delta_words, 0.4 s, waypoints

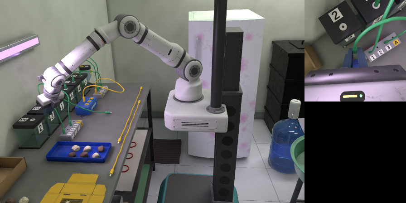R -514 544 1144, -41 86 29, 58 0 82, 11. Base. Camera 1518, -2 41 91, 100 5 0

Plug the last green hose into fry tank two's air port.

R left 69 up 12 away 16 tipaway 7 ccw 7 tipleft 11 close 10 B500500500
